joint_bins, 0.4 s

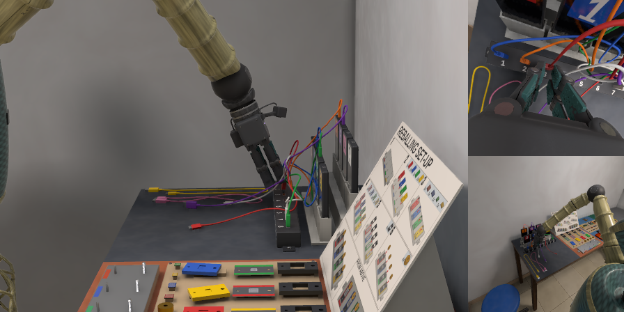R joints 136 34 21 113 -92 -39 83, 763 -299 74, 36 -11 -93, -28 -96 0, 15. Torso joints 564. Base. Camera 284 -1889 521, 23 94 -23, 97 -24 -3

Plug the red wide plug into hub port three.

128 128 128 128 128 128 128 0 128 128 128 128
